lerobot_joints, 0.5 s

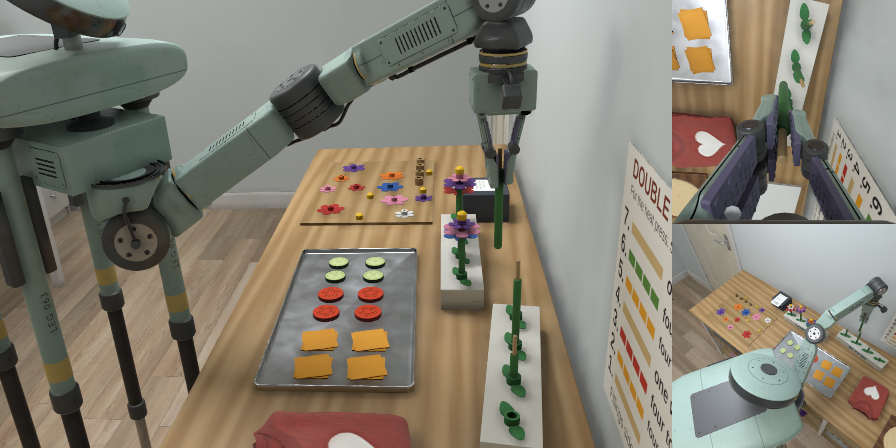R joints -50 121 85 44 70 115 57, 770 248 1142, 0 0 -100, 84 55 0, 9. Torso joints 615. Base. Camera 1158 -615 1479, -58 71 -40, 79 60 -7
{"j1.pos": -50.1, "j2.pos": 121.5, "j3.pos": 85.4, "j4.pos": 43.8, "j5.pos": 69.9, "j6.pos": 115.0, "j7.pos": 57.2, "grip.pos": 8, "t1.pos": 615.3, "forward.pos": 0.0, "left.pos": 0.0, "turn_left.pos": 0.0}

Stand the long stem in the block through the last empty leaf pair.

{"j1.pos": -50.1, "j2.pos": 121.5, "j3.pos": 85.4, "j4.pos": 43.8, "j5.pos": 69.9, "j6.pos": 115.0, "j7.pos": 57.2, "grip.pos": 5, "t1.pos": 615.3, "forward.pos": -0.1, "left.pos": -4.6, "turn_left.pos": -0.9}
